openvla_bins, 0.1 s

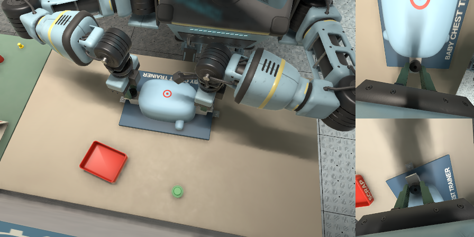R -153 -89 759, 1 39 92, 35 -87 36, 28. L 88 -49 739, 2 38 92, 35 -87 35, 28. Base. Camera 741, -2 -38 -92

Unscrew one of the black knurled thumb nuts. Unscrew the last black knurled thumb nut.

128 129 127 127 111 88 43 128 127 128 127 111 88 43 128 128 128
